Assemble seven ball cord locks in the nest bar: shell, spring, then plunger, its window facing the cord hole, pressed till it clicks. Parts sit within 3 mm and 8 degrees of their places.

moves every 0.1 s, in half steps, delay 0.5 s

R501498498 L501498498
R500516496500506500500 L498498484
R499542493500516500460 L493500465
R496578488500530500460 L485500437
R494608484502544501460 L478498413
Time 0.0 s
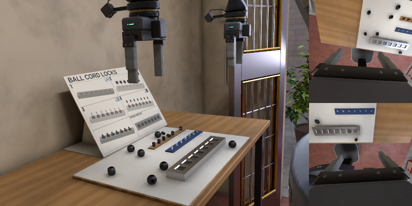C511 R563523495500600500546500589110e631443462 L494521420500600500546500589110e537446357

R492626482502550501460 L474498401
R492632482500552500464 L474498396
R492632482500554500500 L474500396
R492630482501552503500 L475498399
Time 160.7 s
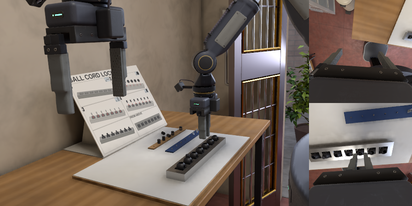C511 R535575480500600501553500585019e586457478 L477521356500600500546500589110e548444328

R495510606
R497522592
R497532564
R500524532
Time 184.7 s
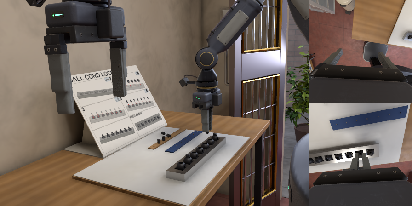C511 R540574487500600501553500585010e591456480 L477521356500600500546500589110e548444328

R503510499
R504520500
R504522500
R503516499
R503514499
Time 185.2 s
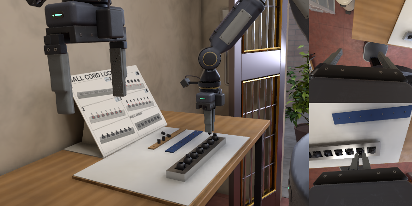C511 R540574486500600500552500585010e591456480 L477521356500600500546500589110e548444328

R502512501
R502512501
R500514500
R501514498
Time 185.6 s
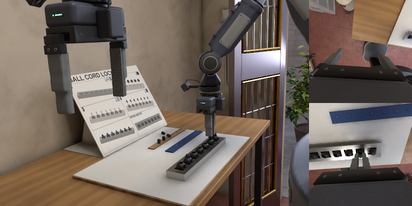C511 R541578486500600500552500585010e589457481 L477521356500600500546500589110e548444328

R503516499
R503516499
R503514499498500499500
R503508499
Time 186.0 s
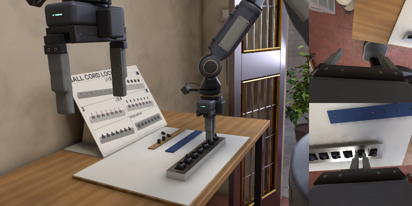C511 R541580486500600500552500585010e587458482 L477521356500600500546500589110e548444328

R503500499498500499513
R503498499
hold
hold
hold
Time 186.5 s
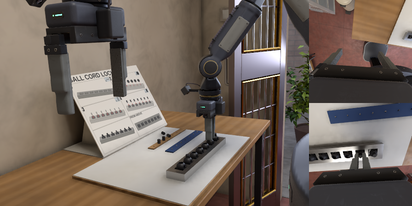C511 R541580486500600500552500585010e587459482 L477521356500600500546500589110e548444328

hold
hold
hold
R502480501
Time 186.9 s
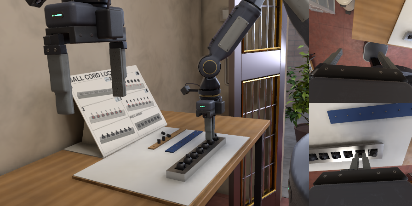C511 R541580486500600500552500585019e587459482 L477521356500600500546500589110e548444328

R499464502500498500500
R487470510502484501500
R470488520500466500500
R452498532500446500500
R439496544500430500500
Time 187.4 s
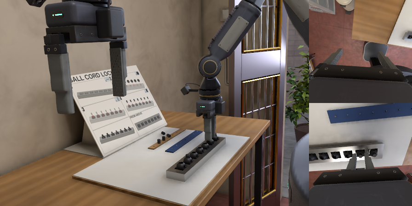C511 R541579486500600500552500585023e588458482 L477521357500600500546500589110e548444328

R433494548500424500500
R432494550500422500500
R430498549500420500500
R430502549499422502500
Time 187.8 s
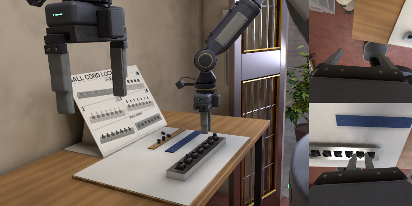C511 R535575490500600500532500595023e588460484 L477521356500600500546500589110e548444328

R430506549501420503500
R433510548502422501500
R445524538502436501500
R460534529500454500500
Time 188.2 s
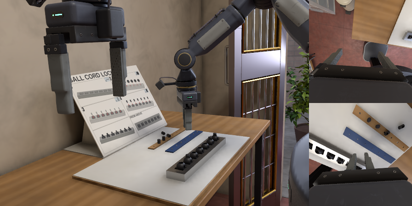C511 R520574501501600500477501597023e582469491 L477521356500600500546500589110e548444328

R480526516499474502500
R494510504
hold
R501498498
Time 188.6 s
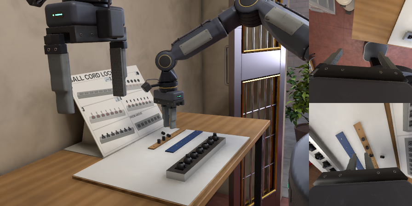C511 R506577510501600500431501572023e574482496 L477521357500600500546500589110e548444328

hold
hold
R501510498502500501500
R501522498
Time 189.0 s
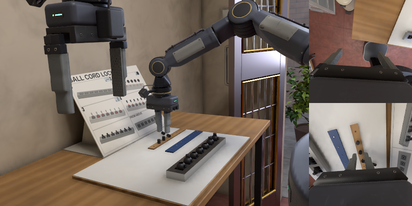C511 R504581512500600499423501564023e572487497 L477521356500600500546500589110e548444328

R501526498
R502520501
R502512501
hold
R503502499
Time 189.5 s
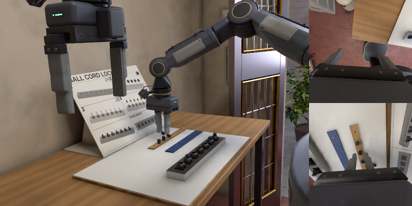C511 R503583512500600500423500564023e571488497 L477521356500600500546500589110e548444328

R503500499500500500483
hold
R501498498
hold
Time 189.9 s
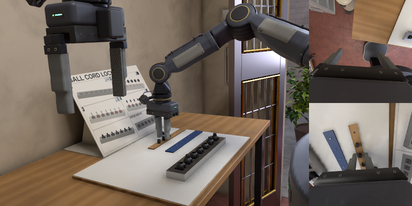C511 R503586512500600500423500564023e571489497 L477521357500600500546500589110e548444328

hold
hold
hold
hold
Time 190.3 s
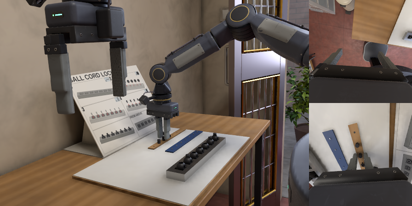C511 R503586512500600500423500564011e571489497 L477521356500600500546500589110e548444328

R503470499
R503442497500502500500
R512434486500516500500e523460492
R527450470500534500500e526454489
R543468453500554500500e529446482
R555482441500570500500
R563492433500578500500
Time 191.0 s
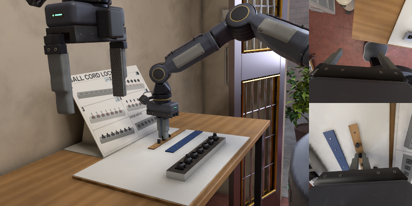C511 R503583512500600500423500564011e572486497 L477521357500600500546500589110e548444328

R563494431498580499500
R562498435498578499500
R562502435500578500500
R563506433500580500500
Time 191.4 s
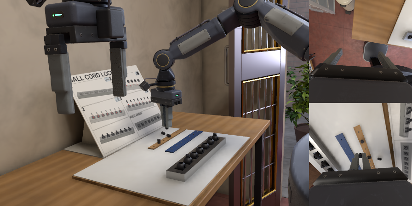C511 R509574505500600501445499583011e578475493 L477521356500600500546500589110e548444328

R559506436500578500500
R550502447498564499500
R536498461498546499500
R522498479500526500500
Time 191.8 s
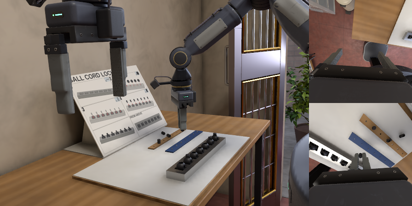C511 R522573491500600501498499600011e583463485 L477521356500600500546500589110e548444328

R509498493500510500500
R503498499
hold
R503502499
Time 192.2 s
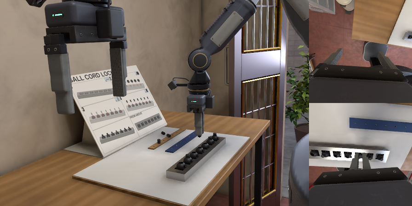C511 R533574479500600500546500589011e586457477 L477521356500600500546500589110e548444328

R503510499
R503520499
R502522501
R502518501
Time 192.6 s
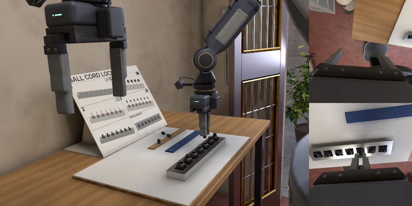C511 R535574477500600500553500585011e586456477 L477521356500600500546500589110e548444328

R502512501
R503512499
R503512499
R502514501
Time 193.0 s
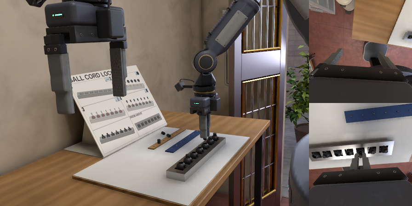C511 R535577477500600500553500585011e584457477 L477521356500600500546500589110e548444328

R500514500
R502516501
R503514499
hold
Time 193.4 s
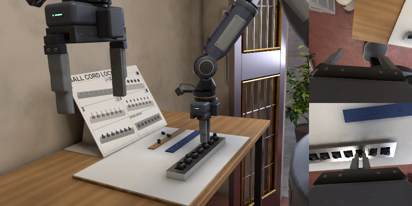C511 R535580477500600500553500585011e582459478 L477521356500600500546500589110e548444328

R503504499
R503496499498500499512
R503494499
hold
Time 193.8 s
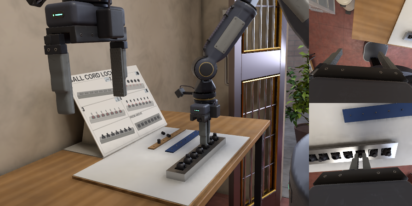C511 R535581477500600501553500585011e581459478 L477521356500600500546500589110e548444328

hold
hold
hold
hold
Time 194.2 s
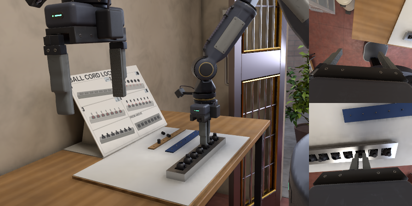C511 R535580477500600500553500585011e582459478 L477521357500600500546500589110e548444328

hold
R502480501
R499464502500498500500
R484470513500486500500
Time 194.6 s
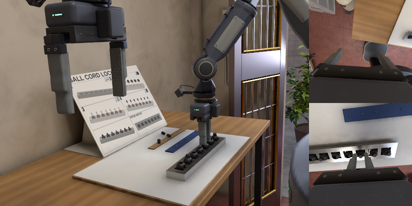C511 R535580477500600500553500585023e582459478 L477521356500600500546500589110e548444328

R465488527500474500500
R442496545500458500500
R423494559500444500500
R417494565500438500500
R414498566502436501500
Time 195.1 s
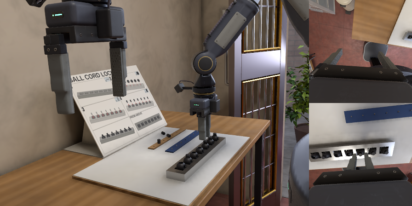C511 R534575478500600500550500587023e585457478 L477521356500600500546500589110e548444328

R414504566502438501500e458570539
R418510561499440502500
R433524552499450502500
R452536538502462501500
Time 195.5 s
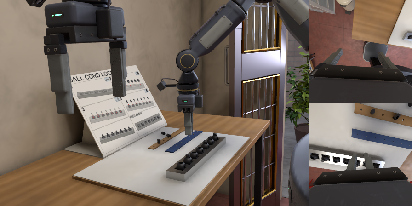C511 R519574489501600500516500599023e579466484 L477521356500600500546500589110e548444328

R474526520502480501500
R491510505
hold
hold
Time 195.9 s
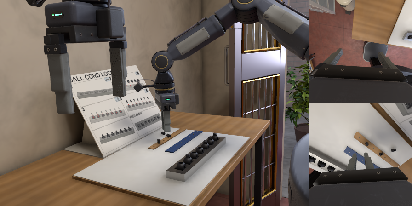C511 R502577502501600499474501597023e570481491 L477521357500600500546500589110e548444328

hold
hold
R502512501
R502524501
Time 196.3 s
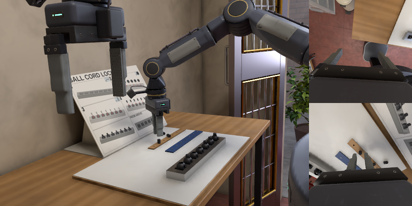C511 R499581504501600500466500594023e567485492 L477521356500600500546500589110e548444328

R503526499
R501518498
R503512499
R502506501
hold
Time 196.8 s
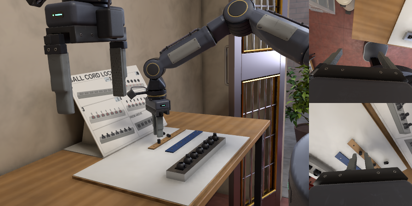C511 R499583504501600500466500594023e566487492 L477521356500600500546500589110e548444328

hold
R501498498499500502484
hold
hold
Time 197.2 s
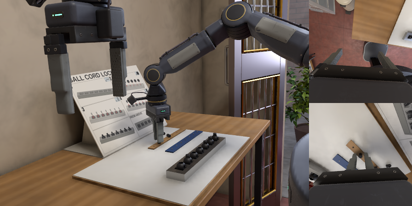C511 R499586504500600500466500594023e566488492 L477521356500600500546500589110e548444328

hold
hold
hold
hold
hold
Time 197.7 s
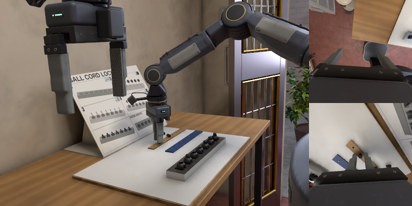C511 R499586504500600500466500594023e566488493 L477521356500600500546500589110e548444328

R502470501
R505442498500502500500
R517436481500512500500
R533450462501526498500
R551468439500542500500
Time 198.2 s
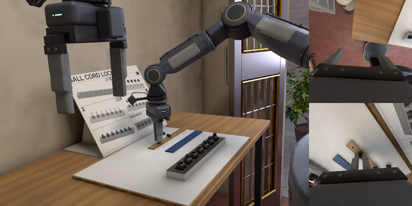C511 R499586504500600500466500594011e566488493 L477521356500600500546500589110e548444328

R567482422500556500500
R575492412500562500500
R576496410498564499500
R575502414498562499500
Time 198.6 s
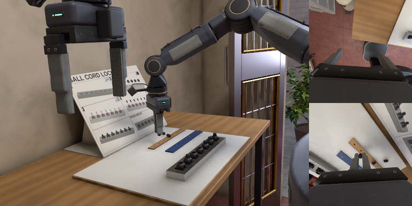C511 R501576502500600500471500596011e570479490 L477521356500600500546500589110e548444328

R574506416498562499500
R561504430500550500500
R545500449500538500500
R524500473498520499500
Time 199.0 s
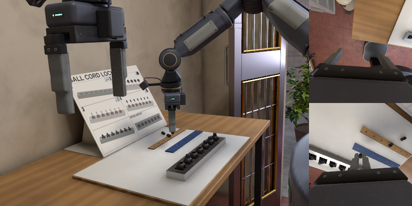C511 R514573486499600501510499599011e577465482 L477521356500600500546500589110e548444328

hold
R503500499
hold
hold
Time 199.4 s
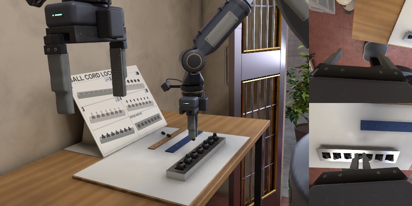C511 R528574471499600501548500588011e581457474 L477521356500600500546500589110e548444328

R502508501
R501520503503502499500
R501522503
R500516500500500500500
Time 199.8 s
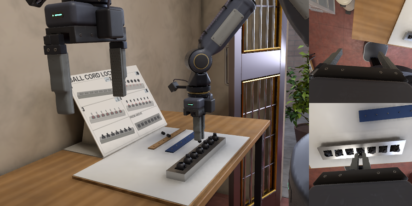C511 R529574468500600500553500585011e581457474 L477521356500600500546500589110e548444328

R503512499
R503512499
R500512500
R500514500
R502514501
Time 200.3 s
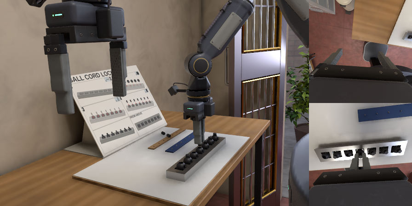C511 R529578469500600501553499585011e578458473 L477521356500600500546500589110e548444328

R504516502
hold
hold
R504502500
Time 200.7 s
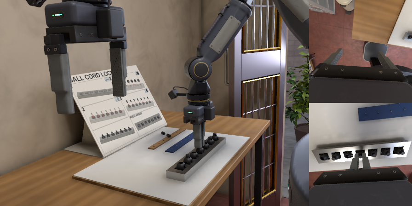C511 R529580469500600500553500585011e577459474 L477521356500600500546500589110e548444328

R503496499500500500512
R503494499
Re504500506
hold
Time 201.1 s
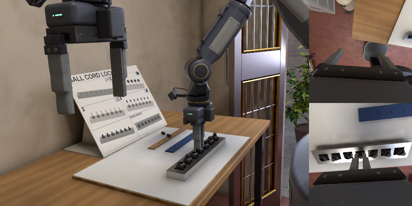C511 R529581469500600500553500585011e576460474 L477521356500600500546500589110e548444328

hold
hold
R502480501
R500462504500502500500
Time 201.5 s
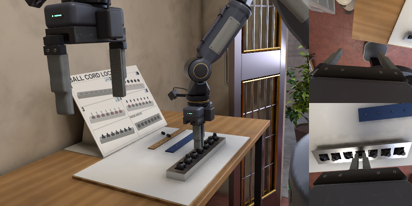C511 R529580469500600500553500585022e577460474 L477521356500600500546500589110e548444328

R492462525500510500500
R480476552500520500496
R468490588500534500500
R458496612500542500500
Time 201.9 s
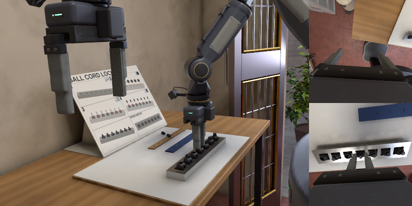C511 R529580469500600500553500585023e578459474 L477521356500600500546500589110e548444328

R454500622500546500500
R452498627500550500500
R453498623502548501500
R452504621501546503500
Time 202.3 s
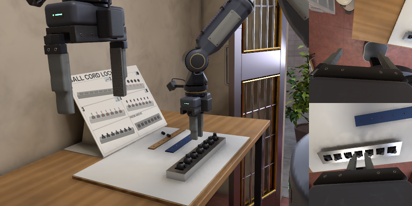C511 R526573476500600500561500579023e580459477 L477521356500600500546500589110e548444328

R462530603501540503500
R474554574502528501500
R487544538502516501500
R495518511
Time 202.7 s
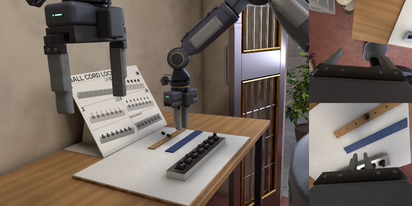C511 R516573501501600500584499554019e574468484 L477521356500600500546500589110e548444328

hold
hold
R501502498500476500500
R501508498500458500500
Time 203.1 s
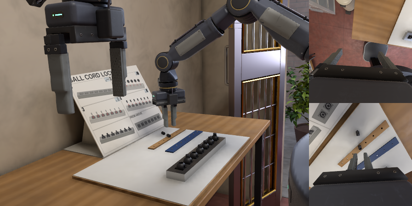C511 R509580521501600500595499531019e567481489 L477521357500600500546500589110e548444328

R503518499500464500500
R503526499500482500500
R503526499500494500500
R501520498
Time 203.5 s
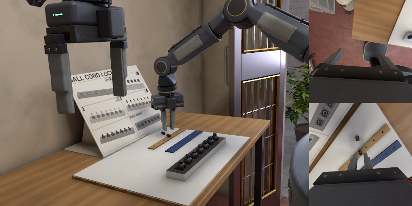C511 R508581521500600500595500532019e568481489 L477521356500600500546500589110e548444328

R501512498
R503506499500500500489
hold
hold
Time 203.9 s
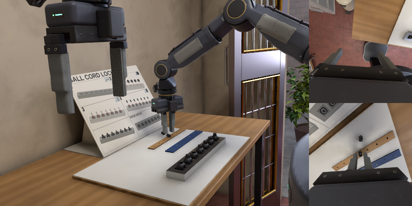C511 R508586521500600500586500551019e567484491 L477521356500600500546500589110e548444328

hold
hold
hold
R500498500500500500497
